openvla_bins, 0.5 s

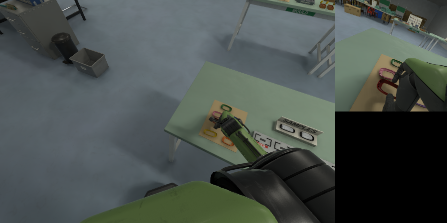R 281 61 821, -15 39 91, 57 -71 41, 17, tips 17 25 107, 17 70 107, 6 44 67, -10 42 59. Base. Camera 749, 0 -54 -84

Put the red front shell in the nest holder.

199 147 108 136 123 115 5 128 128 128 128 128 128 128 128 127 128 129 127 128 128 128
